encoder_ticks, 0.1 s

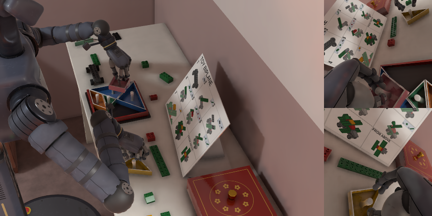R joints 44 40 -82 133 12 -106 101, 384 -132 74, 0 0 -100, 94 -34 0, 36, tips 15 22 124, 24 72 126, 6 72 126, -10 40 66, -21 39 59. L joints 13 55 -13 119 76 -74 -26, 435 250 143, 0 1 -100, -52 86 0, 6, tips 16 -34 124, 24 -54 125, 6 -56 125, -10 -42 56, -22 -42 51. Torso joints 699. Camera 108 -1206 1304, 25 70 -67, 94 -33 1
2544,2499,1113,3559,2187,843,3194,36,15,22,124,24,72,126,6,72,126,-10,40,66,-21,39,59,2195,2674,1895,3403,2913,1205,1750,6,16,-34,124,24,-54,125,6,-56,125,-10,-42,56,-22,-42,51,699

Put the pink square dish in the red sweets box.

2544,2499,1114,3560,2188,842,3194,36,15,22,124,24,73,126,6,72,125,-10,40,66,-22,39,59,2210,2621,1823,3421,2869,1201,1729,0,17,-45,120,23,-49,123,5,-51,122,-10,-43,55,-21,-41,51,699
